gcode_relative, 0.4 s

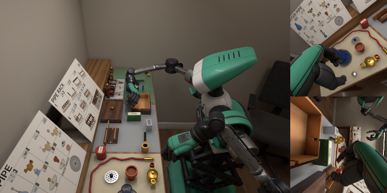R 555 -155 94, 44 60 -67, -74 67 11, 16, tips 15 25 124, 15 69 125, 6 43 74, -10 40 66, -21 39 60. L 373 360 262, 0 0 -100, -100 -1 0, 31, tips 15 -24 124, 23 -70 125, 6 -70 125, -10 -41 66, -21 -39 59. Base. Camera 533 805 867, -6 -80 -59, -100 4 5

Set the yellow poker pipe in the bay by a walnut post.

T1 G91 G1 X-30.7 Y90.5 Z-4.9 A-4.2 B5.5 C14.3 S15.9
